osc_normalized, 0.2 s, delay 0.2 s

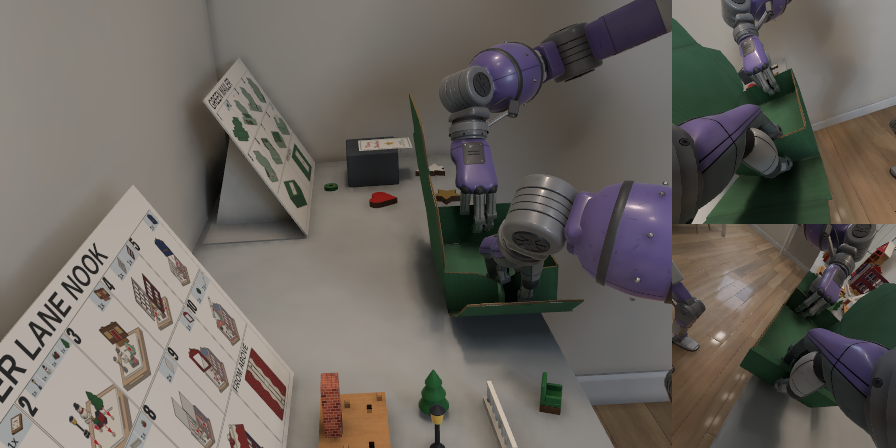R 488 -137 820, 0 -12 -99, 5 99 -12, 4, tips 16 41 124, 23 60 124, 6 60 123, -10 43 56. L 478 85 802, -14 -12 -98, -20 98 -9, 2, tips 13 -38 124, 24 -54 126, 6 -57 126, -10 -43 57. Base. Camera 707 864 1273, 2 -92 -40, -100 1 -7

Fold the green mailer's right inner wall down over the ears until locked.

[0.000, 0.000, 0.000, 0.000, 0.000, 0.000, 1.00, 0.000, 0.000, 0.000, 0.000, 0.000, 0.000, 0.000, 0.000, 0.000, 0.000, 0.000, 0.000, 0.012, 0.003, 0.048, 0.013, -0.069, -0.029, 0.36, 0.008, 0.029, -0.007, 0.000, 0.000, 0.000, 0.000, 0.000, 0.000, 0.000, 0.002, 0.020, 0.000, 0.000, 0.000]
